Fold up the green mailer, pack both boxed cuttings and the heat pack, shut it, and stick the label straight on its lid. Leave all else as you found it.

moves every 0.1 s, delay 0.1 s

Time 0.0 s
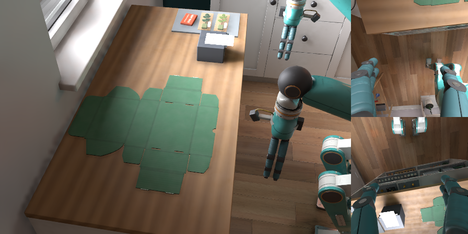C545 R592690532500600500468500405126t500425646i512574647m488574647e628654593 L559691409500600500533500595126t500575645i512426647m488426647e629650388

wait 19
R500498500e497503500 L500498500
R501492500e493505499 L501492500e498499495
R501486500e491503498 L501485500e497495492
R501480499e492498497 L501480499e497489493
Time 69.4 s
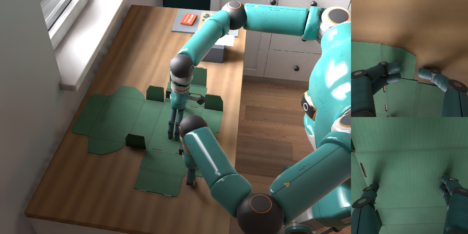C545 R497733481495600502478500403126t500425646i512574646m488573646e544667539 L508736429503599515477515404030t500524629i512477631m488476630e537671352

hold
Rt500512503
Ri500491504
R500516499 L499504501
L501504503t500502502
R499516498t500512504i500490504 L502503506501500499500
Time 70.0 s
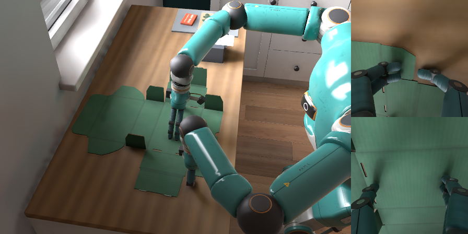C545 R497733481495600501478500403126t500426645i512574646m488573647e544667539 L507737429503599514477515404030t500523628i512477631m488476630e537671352

L503503508t500501503
L502504508
Rt500513504 L500504505
L500505504
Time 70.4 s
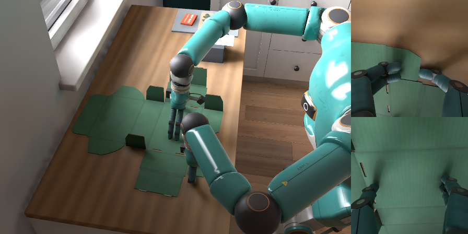C545 R497733481495600501478500403126t500425645i512573647m488572647e544667539 L509736431503599515478515404033t500526630i512477631m488476630e536672353

hold
Ri500491503m500501499 L500505503501500499500t500498501
Lt500497501
hold
Lt500496501
Rt500513505 L500502503
L500499504t500495500
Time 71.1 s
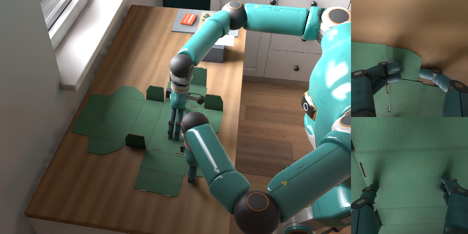C545 R497733481495600501478500403126t500425645i512573647m488573646e544667539 L509736431503599514478515404033t500526630i512477631m488476630e536672354

L500496504
Ri500491503 L500492504t500494498
Rt500514504 L501488505503500499500t500493497e500492499
Rt500513504 L501484507505500499500t500492497
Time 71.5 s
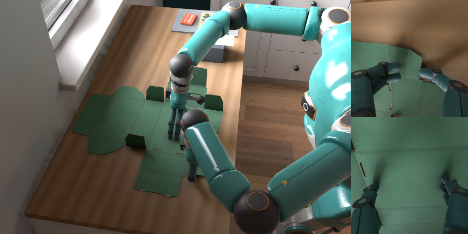C545 R497733481495600501478500402126t500426646i512573647m488573646e544667539 L509733432503599515478515404034t500528632i512477631m488476630e535671354

L502482511506500498500t500491496
L503480515506500498500
L504483520505500499500t500490496
L505487525t500491497
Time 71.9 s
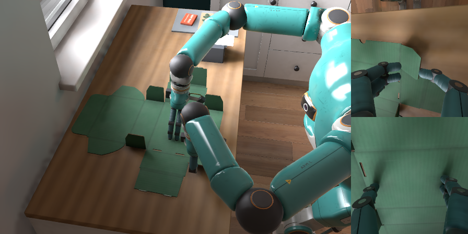C545 R497732481495600501478500402126t500426646i512572647m488573646e544667539 L509725435504598522479522405032t500525629i512477631m488476630e536668353

L506496528502501499500t500493499
L505505529502501498500t500498501
L505510528505500498500t500502503
Rt500512503 L504512527509500497500t500506505
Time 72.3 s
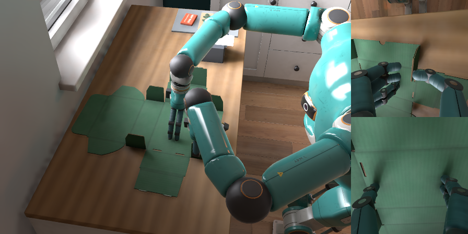C545 R497732481495600501478500402126t500426646i512573646m488573646e544667539 L512722447506597525478526406022t500516625i512477631m488476630e532668359

L504510525512500497500t500506504
L503513522512500497500t500506503e501513501
Rt500511504 L502516517509500498500t500505503
L501517512505500499500
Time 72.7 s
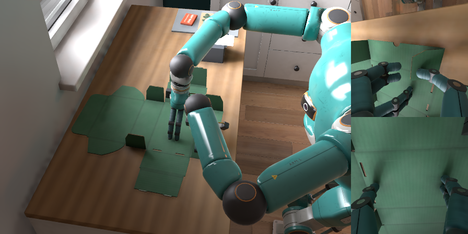C545 R497733481495600501478500402126t500426645i512573646m488573646e544667539 L515728458510591541479542412030t500523630i512477631m488476630e531676362

Ri500492504 L501515508t500502501
L500511505t500502500
L498507502t500501500
Ri500492503
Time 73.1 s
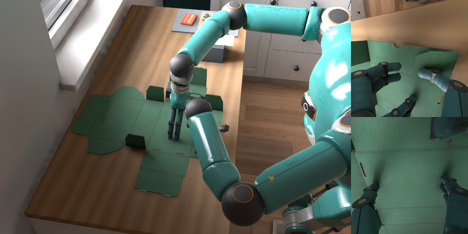C545 R497732481495600501478500402126t500426646i512573647m488573646e544667539 L516731461509590542479543412032t500525630i512477631m488476630e531678363

R500517499 L497499498
Ri500492502 L497490494
L495481488497500501500
Rt500510503 L494478482492500502500t500500499
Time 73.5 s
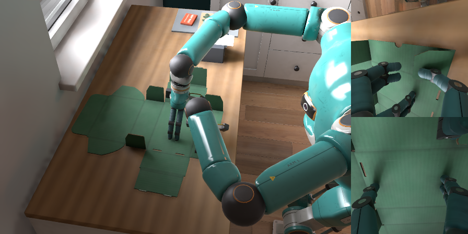C545 R497732481495600501478500402126t500426646i512573647m488573646e544667539 L515727458509591540479541411032t500525631i512477631m488476630e531675362

L493478478491500501500t500499499
L493479475492500501500
L493482478494500501500
L494486483495500501500
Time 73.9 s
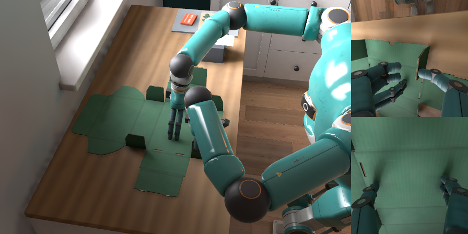C545 R497733481495600501478500402126t500426645i512573647m488573646e544667539 L513718448506595529479530407031t500525630i512477631m488476630e532668359

L496493491
L498499497
hold
Ri500493503
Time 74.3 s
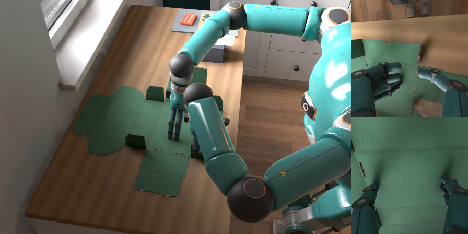C545 R497733481495600501478500402126t500426645i512573647m488573646e544667539 L512716446506596527478527406031t500524630i512477631m488476630e532666358

hold
hold
L497502500
L497503500
Rt500509504
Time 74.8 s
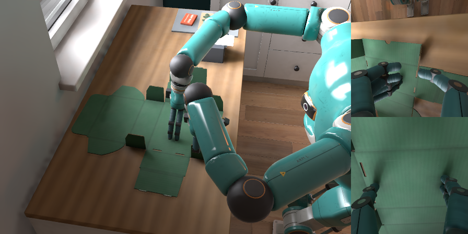C545 R497732481495600501478500402126t500426645i512573647m488573646e544667539 L512716446506596527478527406031t500524630i512477631m488476630e532666358

hold
Rt500509503 L498501500
hold
L498500500502498496500t500509500i500491500m500492500
L499499499505494488500t500512506i500483511m500483511
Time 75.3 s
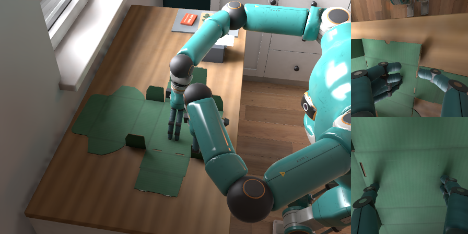C545 R497732481495600501478500402126t500426646i512573647m488573646e544667539 L512716446506596527479528406031t500525630i512477631m488476630e532667358

L501497498509489479500t500515512i500487511m500488511
Rt500508503 L502496497512484472500t500511511e507509489
L502496496514482468500i500495504m500496504
Ri500494502 L503496496514481466500
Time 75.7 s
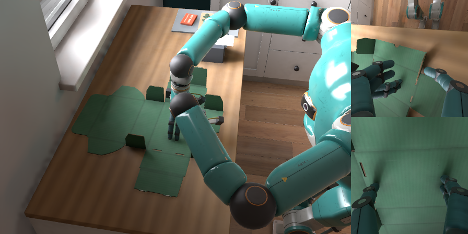C545 R497732481495600501478500402126t500426646i512573647m488573646e544667539 L514714445527587541503542409061t500540640i512462641m488462641e534669356

L504496496514482466500
L504496496515482466500
L504498497515481465500
L504500498515481465500e521532485
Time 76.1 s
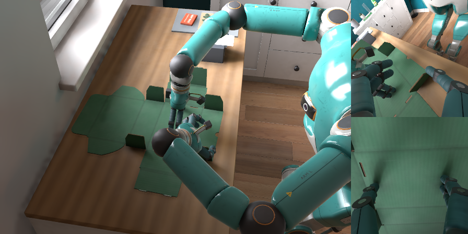C545 R497733481495600501478500402126t500425646i512572647m488573646e544667539 L517711444549550571555545430067t500542643i512458643m488459643e541681348

L503510501512485472500e520541492
L500526504507492484500e514544503
L499533507503497494500e507537510
L497530507
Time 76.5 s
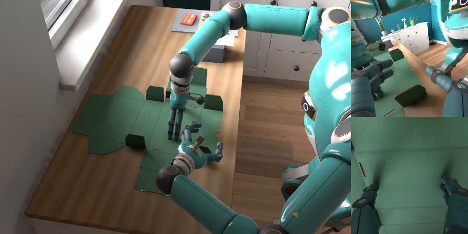C545 R497733481495600501478500402126t500425646i512572647m488573646e544667539 L518716445547523585579532448067t500542642i512458643m488459643e547694346

Ri500495503 L497521504
L498511502
hold
Ri500495502
